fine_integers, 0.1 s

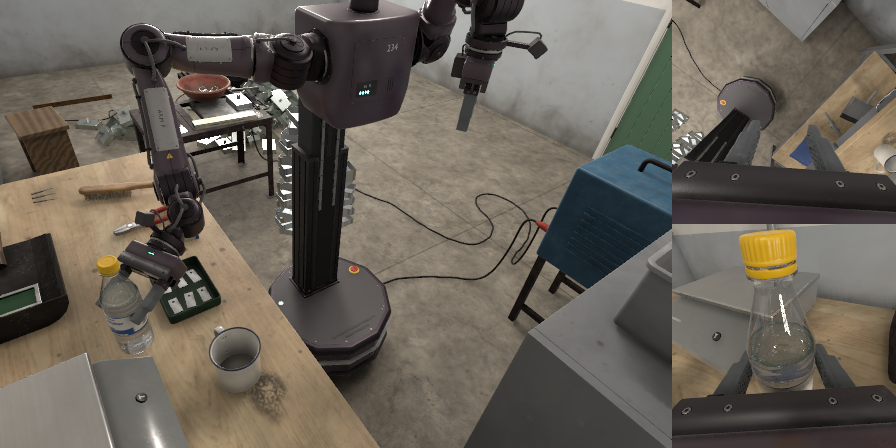R 349 -728 104, 50 -80 -34, -85 -53 0, 68. L 468 -58 376, 0 0 -100, 56 -83 0, 54. Camera 951 -723 718, -62 47 -63, 57 82 6
34949,-72787,10407,19231,-10585,13457,6800,46849,-5849,37563,-29980,-9261,-3,5402

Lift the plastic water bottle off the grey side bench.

35063,-72841,10430,19252,-10611,13445,6500,46869,-5857,37558,-29978,-9291,-12,5402
